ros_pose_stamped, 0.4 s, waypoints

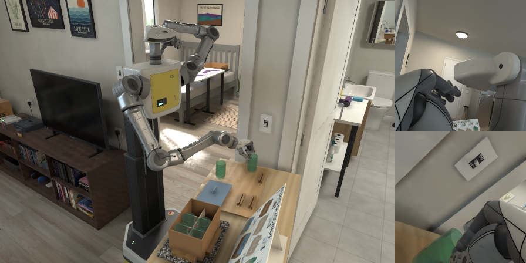R 578 174 133, 34 26 -91, 28 89 36, 0, tips 17 44 133, 18 56 136, 7 48 74, -11 44 66. L 53 94 679, 36 -80 -48, -88 -11 -47, 104, tips 9 10 133, 25 -112 135, 6 -113 135, -11 -113 131. Camera 1196 -1059 904, -57 71 -41, 78 63 0
right_pose: {position: {x: 0.5783, y: 0.1744, z: 0.1325}, orientation: {x: 0.169, y: 0.961, z: 0.159, w: 0.148}}
right_gripper: {position: 0.0000}
right_thumb: {thumb_x: 0.0175, thumb_y: 0.0436, thumb_z: 0.1335}
right_index: {index_x: 0.0181, index_y: 0.0560, index_z: 0.1357}
right_middle: {middle_x: 0.0069, middle_y: 0.0476, middle_z: 0.0736}
right_ring: {ring_x: -0.0105, ring_y: 0.0437, ring_z: 0.0656}
left_pose: {position: {x: 0.0527, y: 0.0943, z: 0.6786}, orientation: {x: 0.565, y: -0.650, z: 0.487, w: 0.146}}
left_gripper: {position: 0.1037}
left_thumb: {thumb_x: 0.0088, thumb_y: 0.0100, thumb_z: 0.1331}
left_index: {index_x: 0.0249, index_y: -0.1124, index_z: 0.1349}
left_middle: {middle_x: 0.0065, middle_y: -0.1126, middle_z: 0.1353}
left_ring: {ring_x: -0.0114, ring_y: -0.1132, ring_z: 0.1313}

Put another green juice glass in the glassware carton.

right_pose: {position: {x: 0.5884, y: 0.0802, z: 0.1659}, orientation: {x: 0.234, y: 0.948, z: 0.149, w: 0.158}}
right_gripper: {position: 0.0002}
right_thumb: {thumb_x: 0.0209, thumb_y: 0.0746, thumb_z: 0.1189}
right_index: {index_x: 0.0241, index_y: 0.0247, index_z: 0.1192}
right_middle: {middle_x: 0.0070, middle_y: 0.0476, middle_z: 0.0689}
right_ring: {ring_x: -0.0105, ring_y: 0.0449, ring_z: 0.0612}
left_pose: {position: {x: 0.0522, y: 0.0925, z: 0.6787}, orientation: {x: 0.565, y: -0.650, z: 0.487, w: 0.145}}
left_thumb: {thumb_x: 0.0088, thumb_y: 0.0099, thumb_z: 0.1331}
left_middle: {middle_x: 0.0065, middle_y: -0.1125, middle_z: 0.1353}
